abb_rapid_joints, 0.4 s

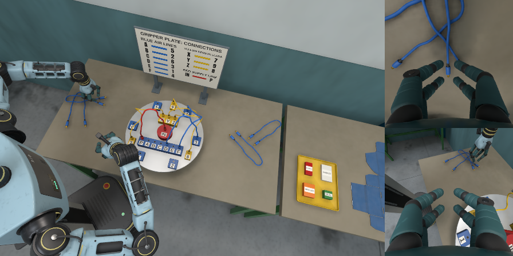R joints 55 37 -52 123 98 -76 55, 338 27 1050, -20 69 -69, 94 33 5, 17, tips 18 -17 131, 19 17 131, -19 17 131, -19 -17 131. L joints 45 82 -63 104 80 -75 -125, 406 422 851, -1 -1 -100, 84 54 -1, 18, tips 19 17 131, 19 -17 131, -19 -17 131, -19 17 131. Torso joints 705. Base. Camera 390 -414 1939, 30 29 -91, 80 -60 7
T_ROB_R: MoveAbsJ [55.3,37.0,-52.2,122.6,97.7,-76.4,54.9], vmax, fine, tool0;
T_ROB_R: g_MoveTo 17.4;
T_ROB_R: Set_thumb [18.3,-17.0,131.3];
T_ROB_R: Set_index [18.6,16.7,131.1];
T_ROB_R: Set_middle [-18.6,16.8,131.0];
T_ROB_R: Set_ring [-18.6,-16.7,131.3];
T_ROB_L: MoveAbsJ [44.8,82.0,-62.5,103.8,80.4,-74.8,-125.4], vmax, fine, tool0;
T_ROB_L: g_MoveTo 17.9;
T_ROB_L: Set_thumb [18.5,16.9,130.7];
T_ROB_L: Set_index [18.6,-17.2,131.0];
T_ROB_L: Set_middle [-18.6,-17.0,130.9];
T_ROB_L: Set_ring [-18.6,16.5,131.1];
Set_torso [705.4];
Set_base [0.0,0.0,0.0];

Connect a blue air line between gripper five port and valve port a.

T_ROB_R: MoveAbsJ [59.7,33.4,-54.0,121.1,97.6,-80.5,57.2], vmax, fine, tool0;
T_ROB_R: g_MoveTo 17.7;
T_ROB_R: Set_thumb [18.3,-17.3,131.4];
T_ROB_R: Set_index [18.6,17.4,130.7];
T_ROB_R: Set_ring [-18.6,-17.1,130.6];
T_ROB_L: MoveAbsJ [43.7,81.4,-63.2,103.1,79.4,-73.0,-125.1], vmax, fine, tool0;
T_ROB_L: g_MoveTo 18.1;
T_ROB_L: Set_index [18.6,-18.0,130.6];
T_ROB_L: Set_middle [-18.6,-17.2,130.9];
T_ROB_L: Set_ring [-18.6,17.1,130.9];
Set_base [0.0,0.2,0.0];
